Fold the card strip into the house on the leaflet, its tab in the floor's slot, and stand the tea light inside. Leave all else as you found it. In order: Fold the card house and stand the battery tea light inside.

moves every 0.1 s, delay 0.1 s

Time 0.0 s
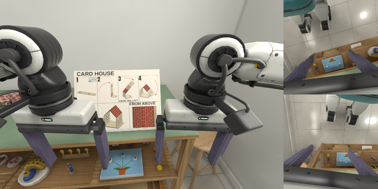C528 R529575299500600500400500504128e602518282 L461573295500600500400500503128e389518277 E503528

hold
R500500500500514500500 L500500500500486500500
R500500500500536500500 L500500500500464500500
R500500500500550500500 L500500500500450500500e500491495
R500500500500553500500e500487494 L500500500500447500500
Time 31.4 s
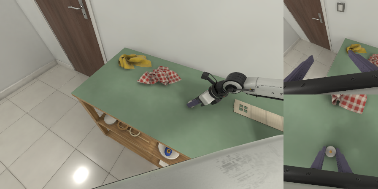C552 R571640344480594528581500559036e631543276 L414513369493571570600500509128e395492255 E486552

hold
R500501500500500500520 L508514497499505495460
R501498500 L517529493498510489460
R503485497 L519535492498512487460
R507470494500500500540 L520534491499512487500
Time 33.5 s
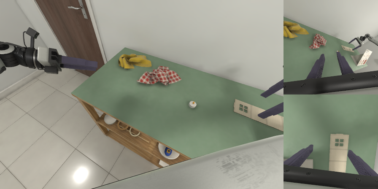C552 R644614324494600505557499582128e638527249 L454580349590537525544427449044e383549258 E486552

R550495488497495496500 L517531489498512487500
R549499489498496497500 L516529490498512489500
R546509490 L511520492499508492500
R539517491 L506510496499504496500
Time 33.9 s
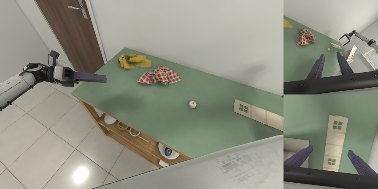C552 R666612319499600500550500586128e638528252 L461594344598519507520419444044e396562266 E486552

R523512495 L502504498
hold
R500500500 L499500500500500500500
R500500500
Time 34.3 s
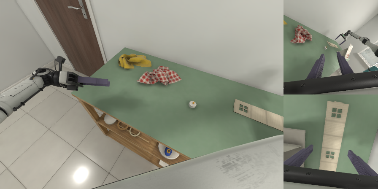C552 R676617317499600500550500587128e637530256 L463597343599515504515418444044e400564268 E486552

hold
hold
hold
hold
hold
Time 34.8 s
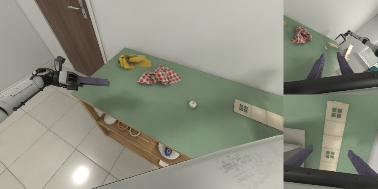C552 R676617317500600500550500587128e637530256 L463596343599515504514418444044e400564269 E486552

hold
R500520501
R501539502
R501546503
R501543501
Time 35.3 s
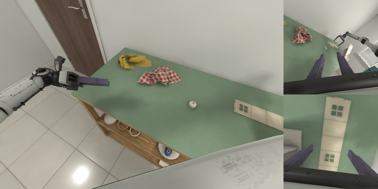C552 R677628318500600500550500587128e637532259 L462596343599515504514418444044e400564268 E486552

R500532500 L500500500
R500520500
R501512500
R500509500
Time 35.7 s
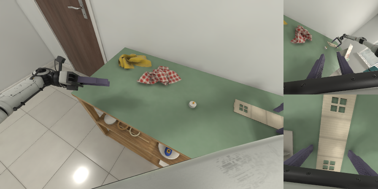C552 R677641318500600500550500587128e635538266 L463596343599515504514418444044e400564269 E486552

R500505500
hold
hold
R500502500500500500460
R500502500500500500460
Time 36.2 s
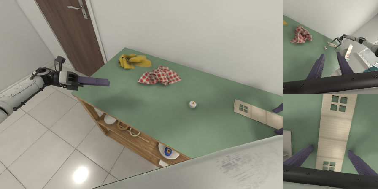C552 R677642318500600500550500586128e635539267 L463596343599515504514418444044e400564269 E486552

R500502500500500500460
hold
R500503501500500500460
R499503501501500500490
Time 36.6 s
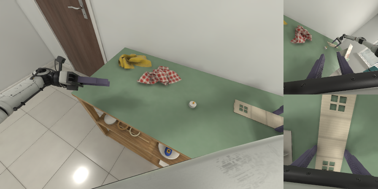C552 R677642318500600500550500586099e635539267 L463596343599515504514418444044e400564269 E486552

R499503501501500500490
R499503501500500500490
hold
hold
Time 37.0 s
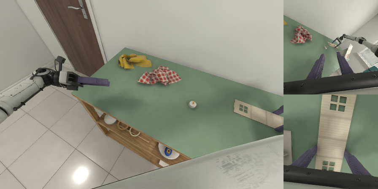C552 R677642318500600500551500586099e634539267 L463596343599515504514418444044e400564269 E486552

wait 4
R499491501
R497478502
R491465505
R482461510
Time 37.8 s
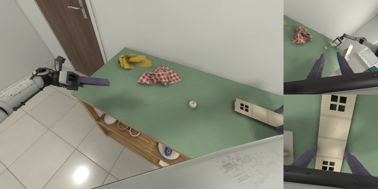C552 R676637318500600500550500586099e635536264 L462596343599515504514418444044e400564268 E486552

R473465516
R467472520
R463478522
R461482523
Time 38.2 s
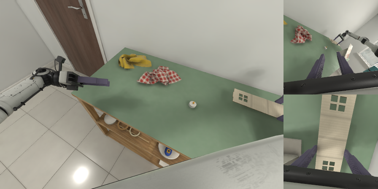C552 R665622325501600500550500586099e637532259 L463596343599515504514418444044e400564269 E486552

R460485524
R459487524
R458489525
R459491525
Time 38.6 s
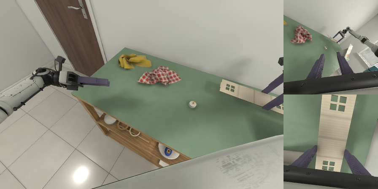C552 R648615335500600500551500586099e636533262 L463596343599515504514418444044e400564269 E486552

R458492525
R458493525
R458494525e491505525
R461495523e490503524
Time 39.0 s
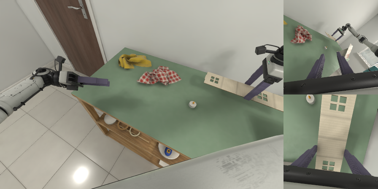C552 R629611346500600500551500586099e633537271 L463596343599515504514418444044e400564269 E486552

R476497514
hold
hold
R500500500
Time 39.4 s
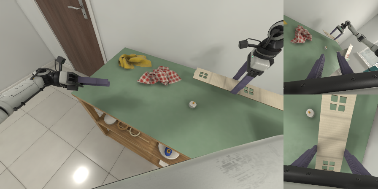C552 R618610352500600500551500586099e630538278 L463597343599515504514418444044e400565269 E486552

R496500501501500501500
R477497502503504502500
R458494502505508504500
R449493502506509505500
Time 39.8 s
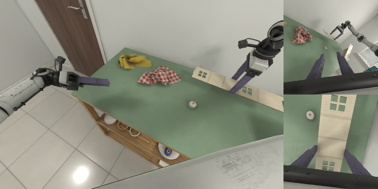C552 R614610352498600502553499585099e630538277 L462597343599515504514418444044e400565269 E486552

R448493503506509505500
R448493503506509505500
R448493503506509505500
R448493503506509505500
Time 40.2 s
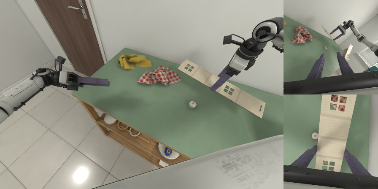C552 R591607353493599512564495576099e630538278 L463597343599515504514418444044e400565269 E486552

R448493503505509505500
R448493503505508505500e491501516
R449493503506508505500
R449492503506509505500
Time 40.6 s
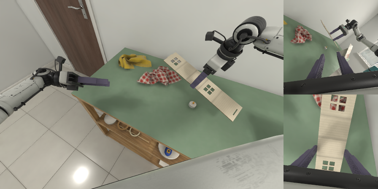C552 R568604354489597521574494567099e626539284 L463597343599515504514418444044e400565269 E486552

R449493502505509505500 L500500500
R448493503506508504500
R448492503506508504500
R449492503506509505500
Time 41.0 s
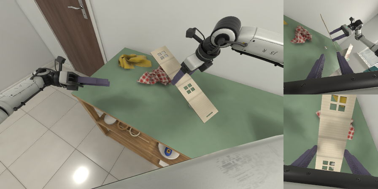C552 R546600355486594532583494555099e619542294 L463597343599515504514418444044e400565269 E486552

R450492504506509505500
R449492503506508505500e467503526
R449492503506509505500 L502500500
R449492503506509505500 L510501500
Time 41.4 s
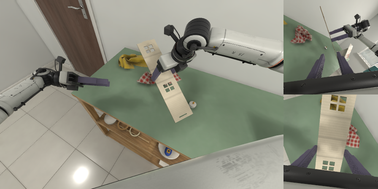C552 R523597357484589542590495543099e605544306 L463597343599515504514418444044e400565269 E486552

R450492503506509505500 L520503501
R450492503507509505500 L529505501
R453493503506509504500 L532505501
R471495501504505503500 L521503500
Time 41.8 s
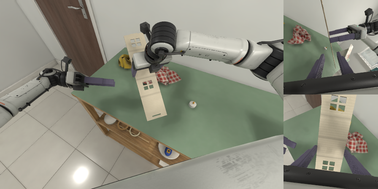C552 R501593358485584552595499530099e585546315 L471598343599515504514418444044e402566269 E486552

R490498500 L508501500
hold
R501500500500500500500
L499500500
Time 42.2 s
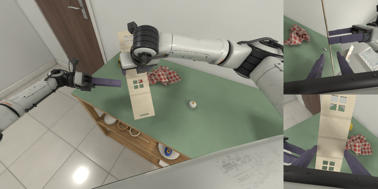C552 R493592358485582556597500525099e577547317 L476599343599515504514418444044e403567269 E486552

R500500500
hold
R501500500
hold
hold
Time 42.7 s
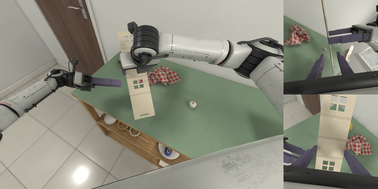C552 R493592358485582556597500525099e577547317 L476599343599515504514418444044e403567269 E486552

hold
L516502501
L531505501
L531505500
L522503501
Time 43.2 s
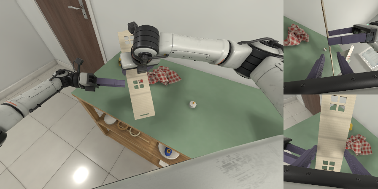C552 R493592358485582556597500525099e578547317 L483599344599515503514418444044e405568270 E486552

R500500500 L515502501
L511502500
L506502500
hold
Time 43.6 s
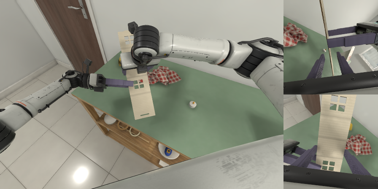C552 R493592358485582556597500525099e578547317 L491601344599515504514418444044e408569271 E486552

hold
L499499500500500500460
L500499500500500500460
L500500500500500500460
hold
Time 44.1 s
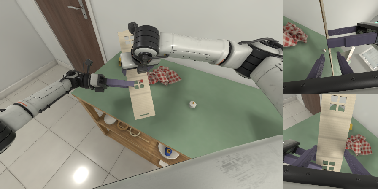C552 R493592358485582556597500525099e578547317 L491601344599515504514418444044e408570271 E486552

L500500500500500500464
hold
hold
hold
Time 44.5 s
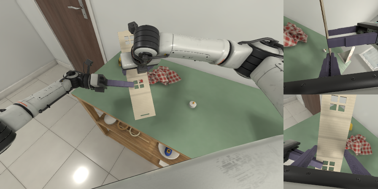C552 R493592358485582556597500525099e578547317 L491601344599515504514418445003e408570271 E486552

hold
hold
hold
R500500500500500500525
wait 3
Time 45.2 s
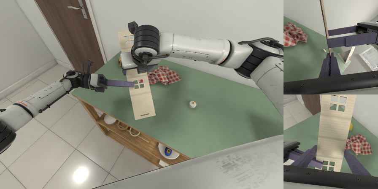C552 R493592358485582556597500525102e578547317 L491601344599515504514418445002e408570271 E486552

hold
hold
R504497499 L499508502
R511491496 L498521506
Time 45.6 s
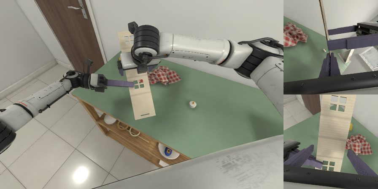C552 R494592358485582556597500525124e578547317 L491601344599515504514418444002e408570271 E486552

R522489497499500501500 L499529508
R533493501496501504500 L499529508
R533498503493501508500e542497484 L500521505
R525500502490501511500 L500510502
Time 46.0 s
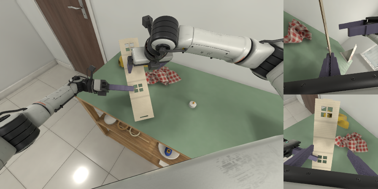C552 R504588358482583553597506524124e587546315 L490612347599514503514418445002e420572275 E486552

R518499501488502513460
R515500500487502513460
R514500500487502513460
R514500500486502513460
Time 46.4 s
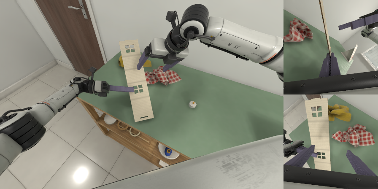C552 R513588358467586538594528519107e602546307 L490614347599515504514418444002e423572277 E486552

R514500499486502513460 L500501500504500501500
R513501499486503512466 L500505500512500503500
R512501499486503511500 L500507500517500504500
R511500498486503511500 L500508500518500504500
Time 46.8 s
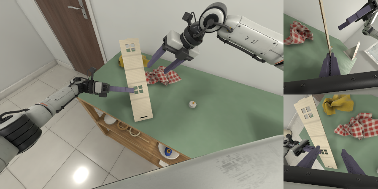C552 R518588358451585521587548507069e610547301 L490615347598518505517426435002e421573275 E486552

R510500498486504511500 L500509499518500504500
R510500499486504511500 L500510498518500504500e486503491
R509501498485504510500 L500510498518500505500
R507501498485504510500 L501510498518500505500
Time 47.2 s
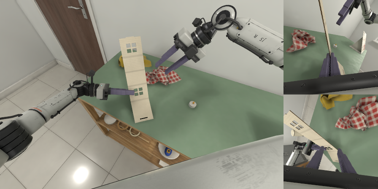C552 R523588357438578506578562490050e613549298 L490619347597522511521447418002e415575272 E486552

R506500498485504510500 L501511497518500505500
R506500498484504509500 L500511497518500504500
R504500498484504509500 L500511498518500504500
R503501498485505509500 L500513498518500505500
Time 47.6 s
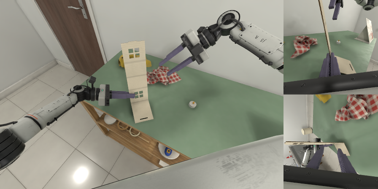C552 R526588356427568492567568469050e613551297 L491624346595525517524473407002e410578267 E486552

R502501497485505508500 L501512497517500504500
R501500497484504508500 L501510497515500504500
R500499498484504508500 L500507498511500503500
R499499498484504508500 L500503500
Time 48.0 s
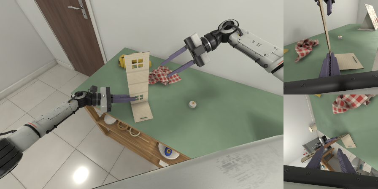C552 R526588355418555483555566449050e612554298 L491628345594526524525498403002e408582262 E486552

R498499497484504508500
R497499497484504509500
R496499497484503509500 L500500500
R495498497484503508500
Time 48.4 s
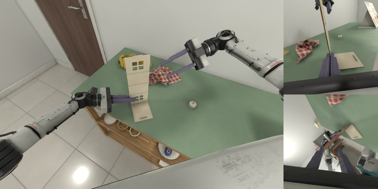C552 R526588354411539476544557430050e609558298 L491629345593526524525500403002e408582262 E486552

R494497497484503508500
R494497497484502509500
R493496498484502510500
R492496498484502510500
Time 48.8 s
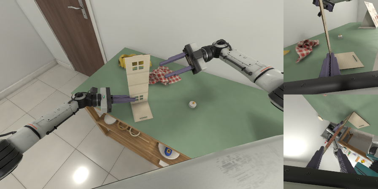C552 R523586353406520472534543416050e606563299 L491629345593526524525500403002e408582262 E486552

R492496497485501510500
R492495497485501510500
R492494498484501510500
R492494498485500511500
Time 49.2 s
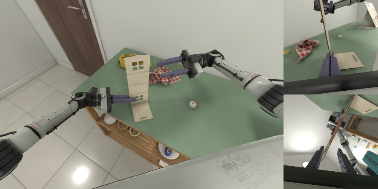C552 R519584352404499472527526407050e602568299 L491629345593526524525500403002e408582262 E486552

R491494498486500511500
R491493498485500511500
R492493498486499511500
R492494498487499511500
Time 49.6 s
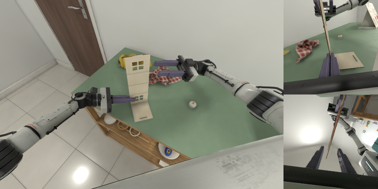C552 R516581351406477474524508403050e597574298 L491629345593526524525500403002e408582262 E486552

R494495499491499508500
hold
R499499500499500501500
R500500500
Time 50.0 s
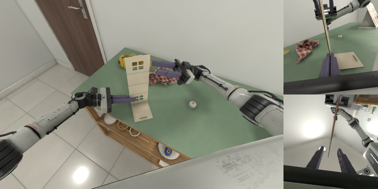C552 R514580350409466476525500403050e594578297 L491629345593526524525500403002e408582262 E486552

hold
R493497498
R480492495
R476491494
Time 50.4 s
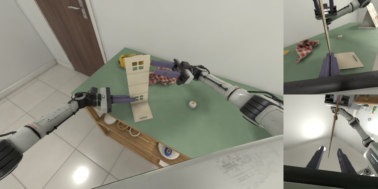C552 R511578350409466477525500403050e594579297 L491629345593526524525500403002e408582262 E486552

R481493495
R487496497
R490497498
R493498498
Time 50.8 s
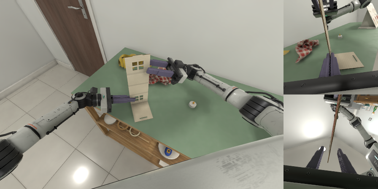C552 R504576348409466477525500403050e594579297 L491629345593526524525500403002e408582262 E486552

R497499499
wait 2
R501500500500500500460
R500500500500500500460
R500500500500500500460
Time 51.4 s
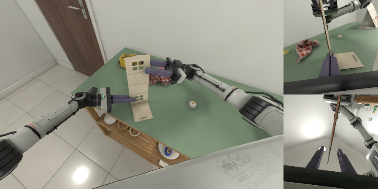C552 R502575347409466477525500403050e594579297 L491629345593526524525500403002e408582262 E486552

hold
R500500500500500500472
hold
hold
hold
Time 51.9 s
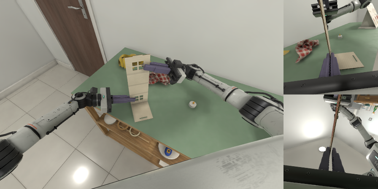C552 R502575347409466477525500403009e593579297 L491629345593526524525500403002e408582262 E486552

hold
hold
R501500496504500501500
R503501489512500503500
